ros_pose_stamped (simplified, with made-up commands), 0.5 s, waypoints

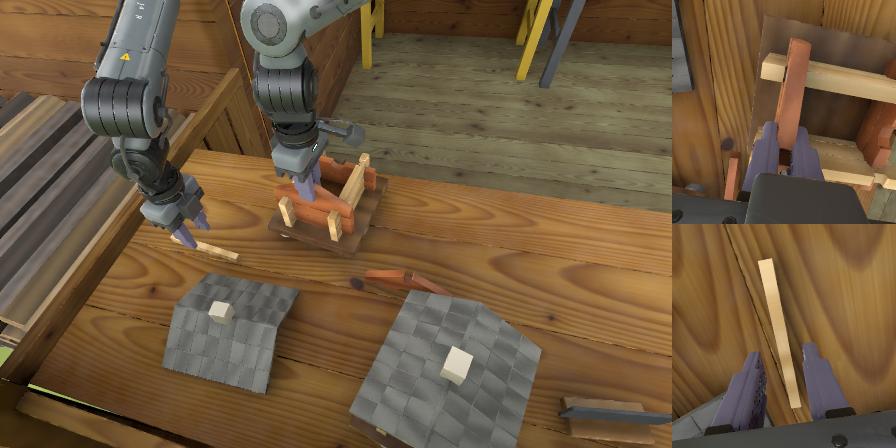R 633 -266 61, 0 0 -100, -100 -2 0, 34. L 517 -58 139, 0 0 -100, -100 0 0, 14. Camera 883 196 621, -52 -30 -80, -39 92 -9
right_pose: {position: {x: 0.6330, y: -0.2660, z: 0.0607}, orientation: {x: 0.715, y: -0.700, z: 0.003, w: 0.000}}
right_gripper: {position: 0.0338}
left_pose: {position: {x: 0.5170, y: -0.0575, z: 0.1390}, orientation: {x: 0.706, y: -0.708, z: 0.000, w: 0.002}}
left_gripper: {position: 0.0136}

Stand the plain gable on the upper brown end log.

right_pose: {position: {x: 0.6330, y: -0.2658, z: 0.0606}, orientation: {x: 0.715, y: -0.699, z: 0.003, w: 0.000}}
left_pose: {position: {x: 0.5170, y: -0.0574, z: 0.1387}, orientation: {x: 0.706, y: -0.708, z: 0.002, w: 0.003}}
left_gripper: {position: 0.0356}
